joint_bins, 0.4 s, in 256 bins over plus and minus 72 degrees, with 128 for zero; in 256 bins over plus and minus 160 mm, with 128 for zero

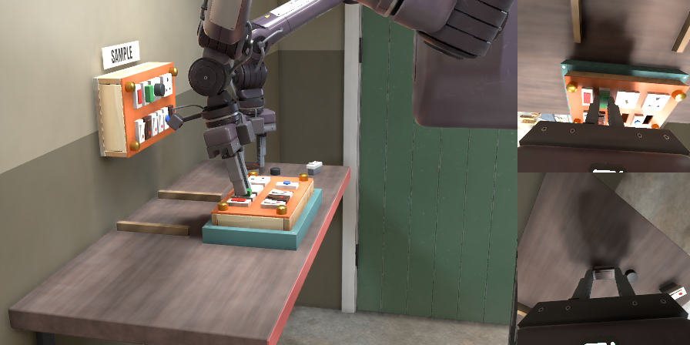R joints 105 45 -127 92 -63 9 5, 508 -285 30, 0 0 -100, -77 -64 0, 39. L joints 115 9 -130 95 -54 35 -6, 430 43 78, -24 0 -97, 0 -100 0, 13. Torso joints 751. Base. Camera 98 1119 432, 26 -93 -28, -96 -26 -3

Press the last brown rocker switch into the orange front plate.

129 129 128 130 128 127 128 1 131 130 130 130 126 130 129 54 128 128 128 128
